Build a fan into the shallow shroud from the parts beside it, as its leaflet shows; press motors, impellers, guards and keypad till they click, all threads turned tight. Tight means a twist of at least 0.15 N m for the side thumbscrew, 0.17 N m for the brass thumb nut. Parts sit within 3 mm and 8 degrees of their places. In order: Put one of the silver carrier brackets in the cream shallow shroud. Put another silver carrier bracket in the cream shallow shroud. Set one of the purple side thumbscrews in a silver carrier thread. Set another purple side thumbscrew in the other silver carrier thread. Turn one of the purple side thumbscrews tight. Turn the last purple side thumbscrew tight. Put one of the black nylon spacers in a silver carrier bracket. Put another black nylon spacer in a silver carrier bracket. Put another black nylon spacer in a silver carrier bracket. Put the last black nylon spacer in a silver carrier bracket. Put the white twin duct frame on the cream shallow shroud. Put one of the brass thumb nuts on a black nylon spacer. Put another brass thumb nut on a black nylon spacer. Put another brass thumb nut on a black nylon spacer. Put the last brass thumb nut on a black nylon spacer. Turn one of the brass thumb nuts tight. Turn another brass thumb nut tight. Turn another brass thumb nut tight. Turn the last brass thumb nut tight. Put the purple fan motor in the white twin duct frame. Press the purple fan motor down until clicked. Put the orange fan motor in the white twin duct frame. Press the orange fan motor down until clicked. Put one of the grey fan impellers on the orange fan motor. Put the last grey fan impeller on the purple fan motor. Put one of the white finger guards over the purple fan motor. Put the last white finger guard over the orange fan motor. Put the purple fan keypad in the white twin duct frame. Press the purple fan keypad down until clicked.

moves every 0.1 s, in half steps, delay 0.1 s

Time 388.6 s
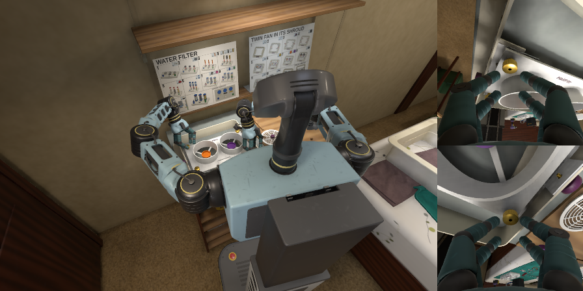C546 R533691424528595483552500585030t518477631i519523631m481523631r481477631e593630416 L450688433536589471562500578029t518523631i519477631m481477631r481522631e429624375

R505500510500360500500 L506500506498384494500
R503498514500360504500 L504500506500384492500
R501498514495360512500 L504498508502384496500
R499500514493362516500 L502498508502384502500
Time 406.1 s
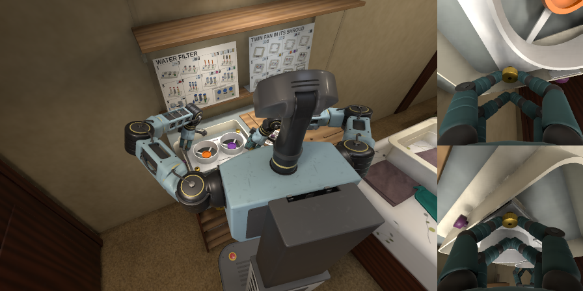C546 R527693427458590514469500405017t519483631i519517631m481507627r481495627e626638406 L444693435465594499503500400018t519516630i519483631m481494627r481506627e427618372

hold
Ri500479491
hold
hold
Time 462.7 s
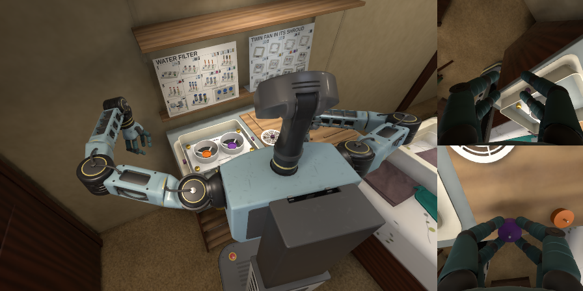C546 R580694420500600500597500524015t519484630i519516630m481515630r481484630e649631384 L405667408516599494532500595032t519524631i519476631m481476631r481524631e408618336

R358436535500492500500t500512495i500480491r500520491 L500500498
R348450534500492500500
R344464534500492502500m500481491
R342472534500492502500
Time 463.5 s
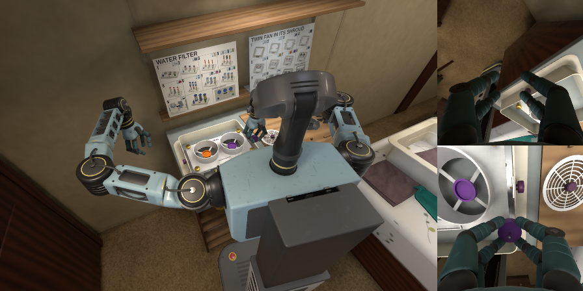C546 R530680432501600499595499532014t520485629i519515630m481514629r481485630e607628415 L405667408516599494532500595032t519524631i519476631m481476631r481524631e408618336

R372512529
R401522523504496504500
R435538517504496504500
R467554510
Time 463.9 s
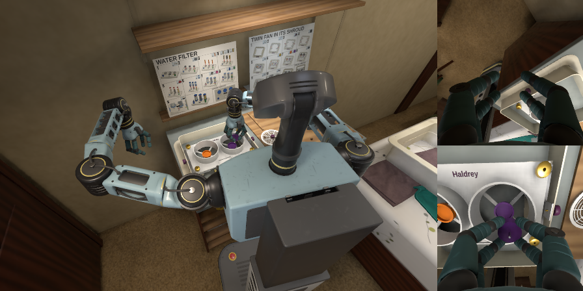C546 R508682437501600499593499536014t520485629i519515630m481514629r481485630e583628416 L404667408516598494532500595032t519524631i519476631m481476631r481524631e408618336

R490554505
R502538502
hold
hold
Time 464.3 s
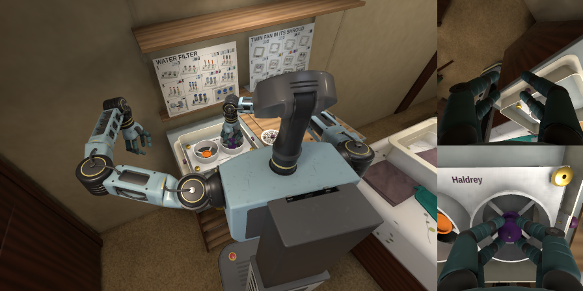C546 R505690438500600500593500537014t520485629i519515630m481514629r481485630e579632415 L405667408516598494532500595032t519524631i519476631m481476631r481524631e408618336

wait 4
R504498498
hold
hold
hold
R504510498498500500500
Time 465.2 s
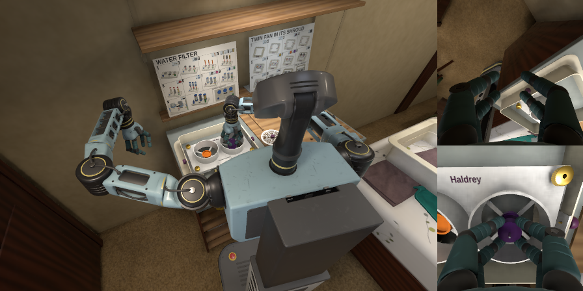C546 R506691438500600500593500537014t520485629i519515630m481514629r481485630e579632415 L405667408516598494532500595032t519524631i519476631m481476631r481524631e408618336

R506520498
R506526498496500500500
R504522498
R502514498
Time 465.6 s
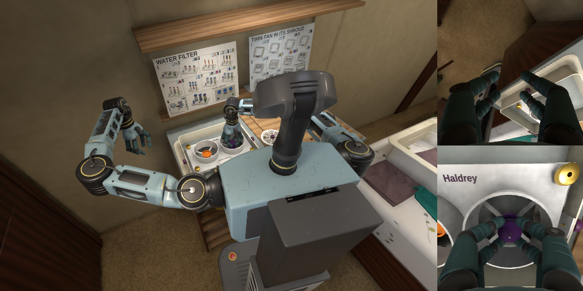C546 R506694438500600498593500537014t520485629i519515630m481514629r481485630e579634415 L405667408516598494532500595032t519524631i519476631m481476631r481524631e408618336

Rt499511496i501480491m501482492r501519492
hold
Ri501480491m501482492r501519492
Ri501480491m501482492r501519492
Ri501480491m501482492r501519492
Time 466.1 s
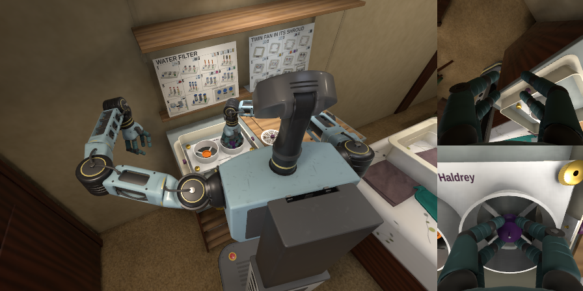C546 R506695438500600498593501537014t519485630i519515629m481514629r481485630e579635415 L405667408516598494532500595032t519524631i519476631m481476631r481524631e408618336

R502498498502502500500t499506498i501490496m501491496r501510496
R502498498502504500500t500501500i500501500m500501500r500501500
Rt500498500i500502500m500502500r500498500
R502498498500500500500t500496500i500504500m500504500r500496500
Rt500493500i500506500m500507500r500493500
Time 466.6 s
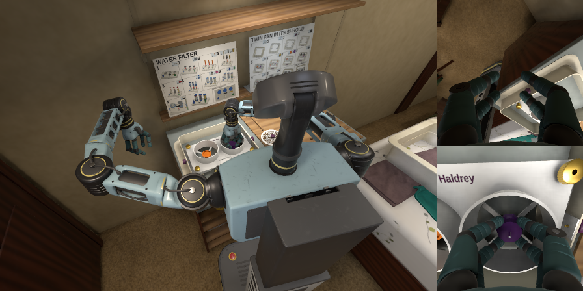C546 R506695438500600499594500535019t520483630i519518630m481516630r481483630e579634415 L405667408516598494532500595032t519524631i519476631m481476631r481524631e408618336

R502500498500500500500t499492501i500507501m500509501r500492501
Rt499495501i500505501
R502500498500500500500m500504501r500497501
R502492498500498500500r500499500
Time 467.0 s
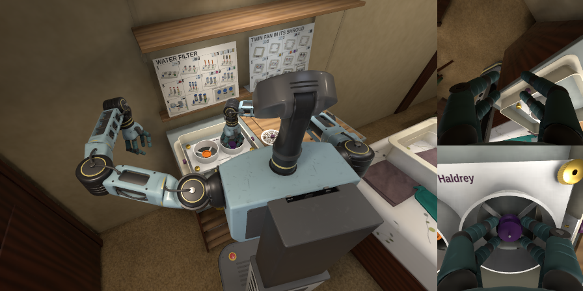C546 R506695438500600499594500535033t519475631i519524631m481524630r481475631e579635415 L405667408516598494532500595032t519524631i519476631m481476631r481524631e408618336

R502482498
R502476498t500512500i500489500m500489500r500512500
R502478498
R502486498t500512500i500488500m500489500r500512500
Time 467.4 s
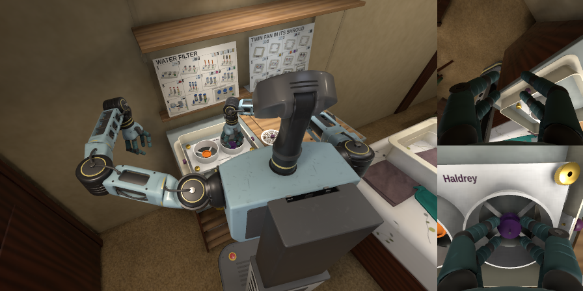C546 R506693438500600499593500536023t519481631i519520631m481521631r481480631e579634415 L405667408516598494532500595032t519524631i519476631m481476631r481524631e408618336

R502492498500502500500t500503499i500495499m500496499r500505498
Rt500509496i500486495m500486495r500515494
R502498498500500500500t500502499i500497499m500497499r500503499
R502500498t500508497i500488495m500488495r500512495
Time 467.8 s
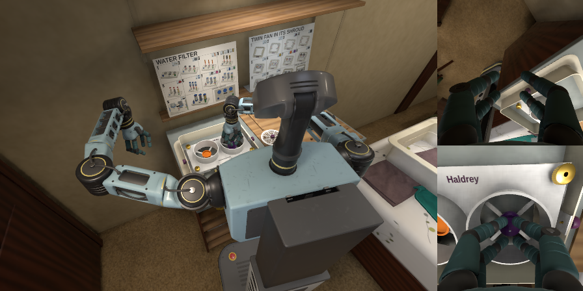C546 R506691438500600499594500535001t519491629i519508629m481509629r481493629e579633415 L405667408516598494532500595032t519524631i519476631m481476631r481524631e408618336

R502504498500498500500t500498503i500504503m500502503r500496503
R502508498t500503499i500494498m500494498r500506498
R502512498t500496501i500505502m500505502r500495502
R502514498t500498501i500504502m500503502r500496502
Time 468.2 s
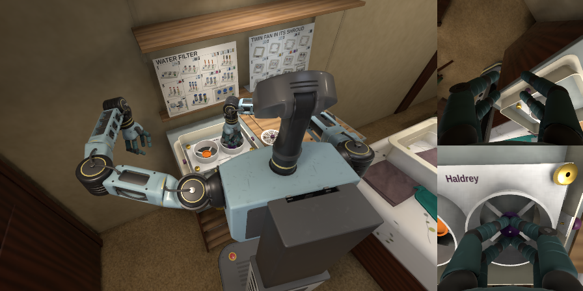C546 R506692438500600499593500536000t519492630i519506629m481507629r481494629e579633415 L405667408516598494532500595032t519524631i519476631m481476631r481524631e408618336

R504516498t500497502m500503502r500496502
R504520498t500497501i500502501m500501501r500499501
R504526498t500503499i500494498m500493497r500507497
R504528498t500507497i500488494m500488494r500513494
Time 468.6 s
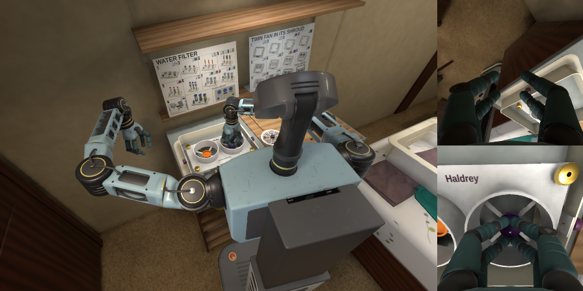C546 R506693438500600499593500536000t519492630i519507629m481508630r481492630e579633415 L405667408516598494532500595032t519524631i519476631m481476631r481524631e408618336

Ri500489495
R506524500i500489495m500489495r500512495
Rt500508497i500487494m500487494r500514494
Ri500486493m500486493r500515493
hold
R506520500
R506498500t500497502i500502501m500501501r500499501
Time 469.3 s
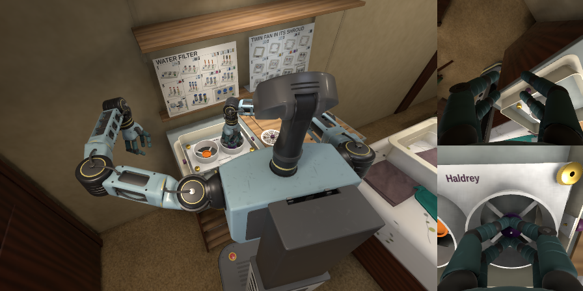C546 R505693438499600499593501536000t519494628i519505628m481505628r481494629e579634415 L405667408516598494532500595032t519524631i519476631m481476631r481524631e408618336

R508472500t500499501i500499500m500498500r500502500
R514450499t500495502i500503501m500503501r500498501
R526432491500504500500t500489501i500512502m500512501r500489501
R559438481500512500500t500485501i500518502m500518501r500483501 L502496494502500500500
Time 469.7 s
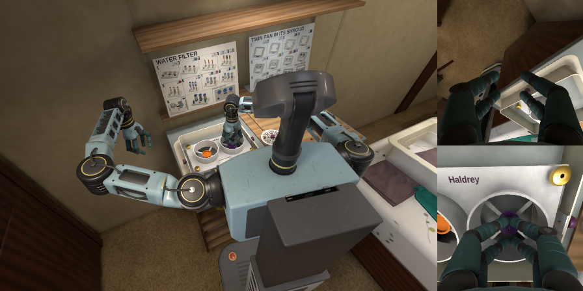C546 R507689438500600498593500536001t519490630i519507629m481507630r481492630e579632415 L405667409516598494532501595032t519524631i519476631m481476631r481524631e408618336

R598454471500522500500t500487500i500516501m500516501r500485501
R632472467500532500500e630482499
R654486462500538498500t500497500i500505500
R664494458498540498500r500498500
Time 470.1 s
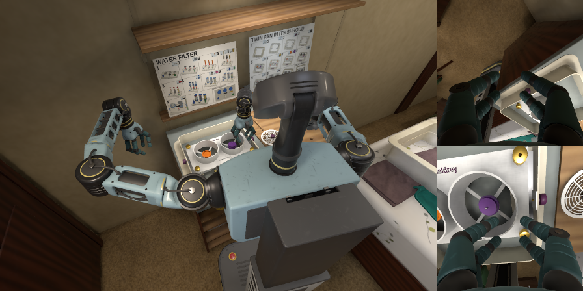C546 R522681434499600500597501524032t519475631i519524631m481524631r481476631e594628416 L405667408517598495532500595032t519524631i519476631m481476631r481524631e408618335

R666500457498540498500
R666504457498540498500
R666506457498540498500
R668510457498538498500
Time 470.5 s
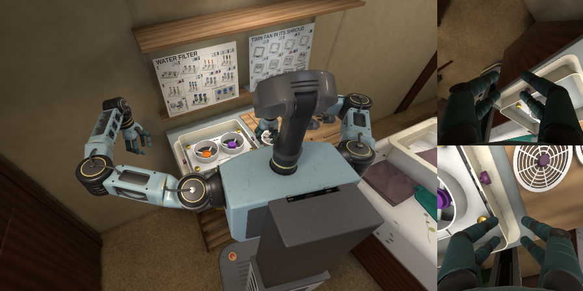C546 R550681427499600500600501501034t519475631i519525631m481525631r481475631e621628410 L405667408517598495532500595032t519524631i519476631m481476631r481524631e408618335

R668512457498538498500
R666514457498538498500
R666516457498536498500
R666518457498534498500
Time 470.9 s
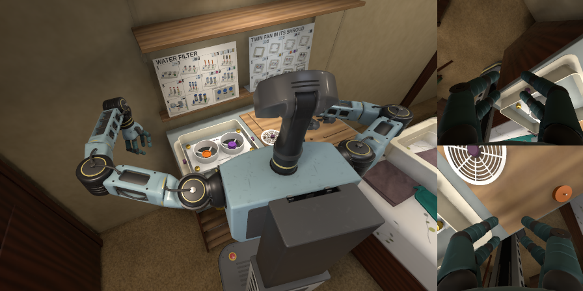C546 R578683421499600500598501479034t519475631i519525631m481525631r481475631e645628391 L405667408517598495532500595032t519524631i519476631m481476631r481524631e408618336

R666520457498534498500
R664522456498532498500
R662524456498530498500e528490343
R654526458500524498500e511494358
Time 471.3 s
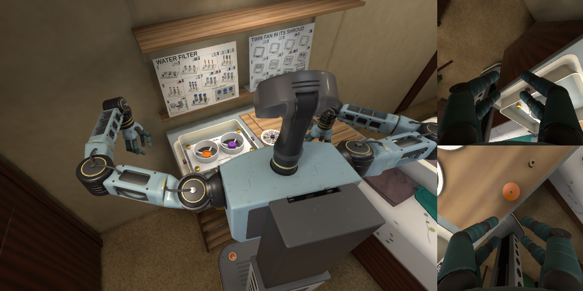C546 R605686414499600500592501460034t519475631i519525631m481525631r481475631e658627363 L405667408516598495532500595032t519524631i519476631m481476631r481524631e408618336

R642526461500520498500e500496378
R620524468500514498500
R595522475
R561514483
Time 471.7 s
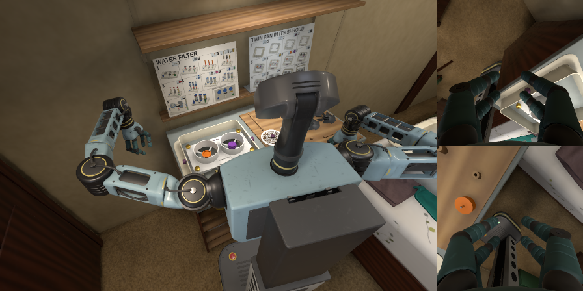C546 R628690409499600500587501450034t519475631i519525631m481525631r481475631e659626341 L405667408516599495532500595032t519524631i519476631m481476631r481524631e408618336

R530506492500502498500
hold
hold
R500500498
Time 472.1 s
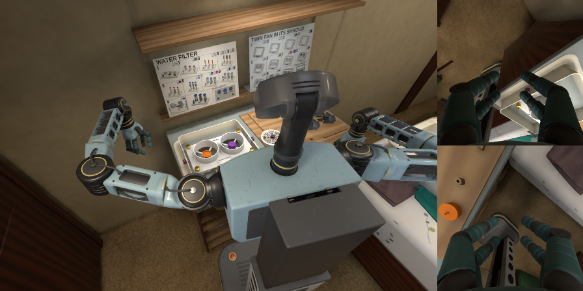C546 R633692407500600500586500449034t519475631i519525631m481525631r481475631e659625336 L405667408516599495532500595032t519524631i519476631m481476631r481524631e408618336

hold
hold
hold
R498500498
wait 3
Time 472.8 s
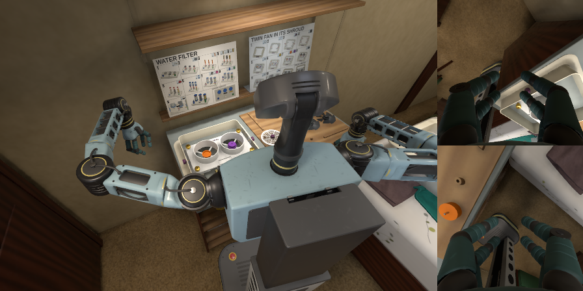C546 R633692407500600500586500449034t519475631i519525631m481525631r481475631e659625336 L405667408516599495532500595032t519524631i519476631m481476631r481524631e408618336

B500500501
B500500511
B500501528
B500502546
B500503557
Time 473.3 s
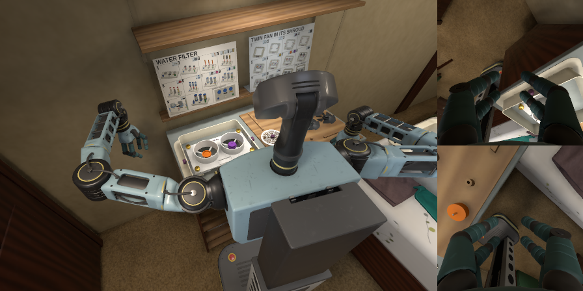C546 R629692412500600500589500454034t519475631i519525631m481525631r481475631e658625340 L401667401516599495527500596032t519524631i519476631m481476631r481524631e408618331

R496498498 B500503561
B500502556
B500502543
B500501524
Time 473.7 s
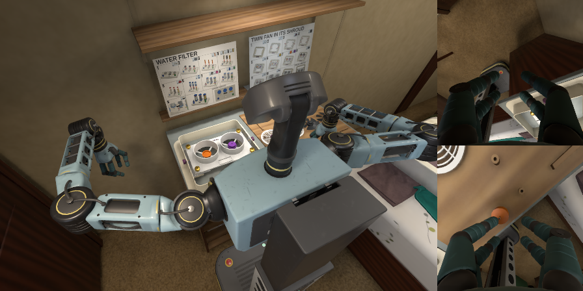C546 R610692425500600500595500469034t519475631i519525631m481525631r481475631e652625360 L387667377517598498511500599032t519524631i519476631m481476631r481524631e406618310

hold
hold
hold
hold
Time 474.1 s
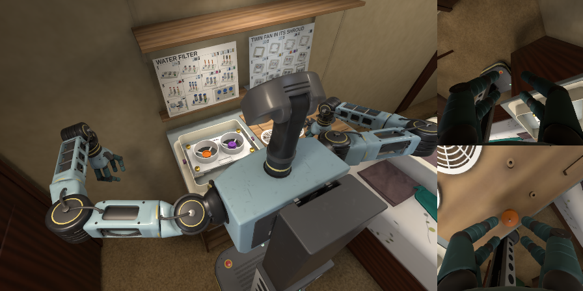C546 R608692427500600499596500471034t519475631i519525631m481525631r481475631e650625365 L386667374517599499508500600032t519524631i519476631m481476631r481524631e406618304

hold
R501516498
R500534500
R500552500
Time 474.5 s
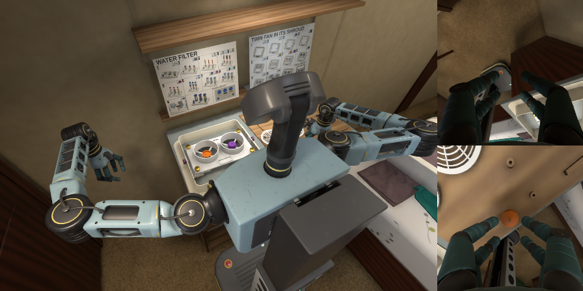C546 R608693427500600500596500471034t519475631i519525631m481525631r481475631e650625365 L386667374517599499508500600032t519524631i519476631m481476631r481524631e407618304

R500558500t500505500i500495500m500495500r500506500
R501552498t500511500i500489500m500489500r500511500
R501540498t500501500i500497500m500498500r500503500
R501524498t500506498i500489497m500489497r500511497
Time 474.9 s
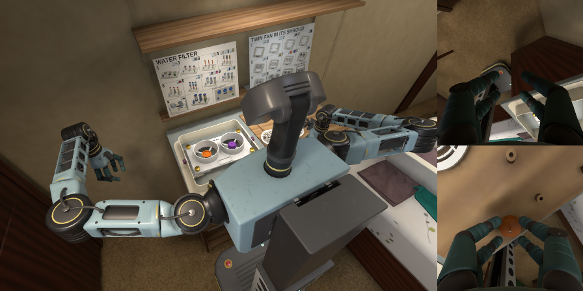C546 R607702428500600499596500471021t519482631i519519631m481519631r481481631e649624368 L386667374517599499508500600032t519524631i519476631m481476631r481524631e406618304

Rt500505500i500495500m500495500r500504500
Rt500504501i500501501m500497501r500499501
Rt500502499i500495498m500495498r500506498
Rt500507496i500484493m500486493r500516493
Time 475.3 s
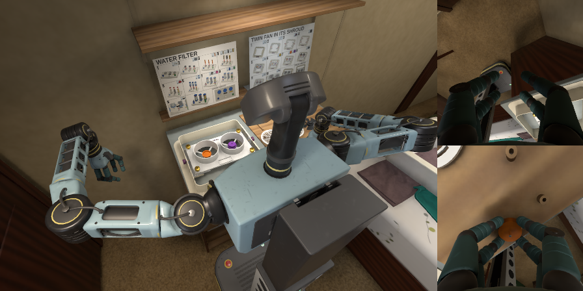C546 R607704428500600500596500471019t519483631i519518631m481517631r481483631e649624369 L386667374517599499508500600032t519524631i519476631m481476631r481524631e406618304

Rt500513494i500476489m500477489r500524489
R498488499i500478490m500479490
R494466498m500480491r500521490
R473444498502496501500r500521490
